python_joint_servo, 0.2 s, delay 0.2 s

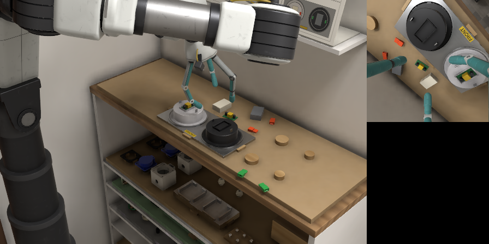R joints 79 49 -106 131 49 -79 -15, 503 -145 973, 31 -4 -95, -23 97 -12, 87, tips 0 -50 200, 44 25 200, -42 24 199. Torso joints 497. Base. Camera -375 -1000 1688, 56 63 -55, 74 -67 -2
arm.servo_j([1.370, 0.847, -1.847, 2.278, 0.856, -1.373, -0.261])
arm.gripper.move(0.087)
arm.move_thumb(0.000, -0.050, 0.200)
arm.move_index(0.044, 0.025, 0.200)
arm.move_middle(-0.042, 0.024, 0.199)
torso.move(0.497)
base.move(0.000, 0.000, 0.000)

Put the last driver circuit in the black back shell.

arm.servo_j([1.349, 0.848, -1.769, 2.216, 0.963, -1.354, 0.026])
arm.gripper.move(0.051)
arm.move_thumb(0.000, -0.030, 0.200)
arm.move_index(0.026, 0.015, 0.200)
arm.move_middle(-0.026, 0.015, 0.200)
